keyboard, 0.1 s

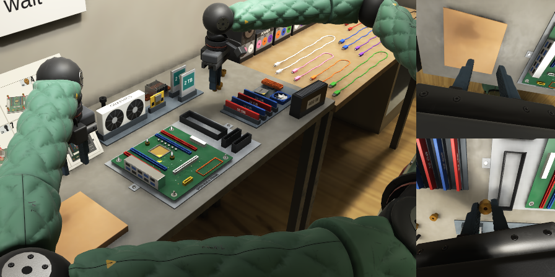R 44 691 1288, 0 100 0, -40 0 -91, 21. L -273 648 820, 1 100 0, 65 0 76, 42. Camera 823, 2 57 82, 100 -3 0

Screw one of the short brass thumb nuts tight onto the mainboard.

R> a6 r1 s23 q3 x21
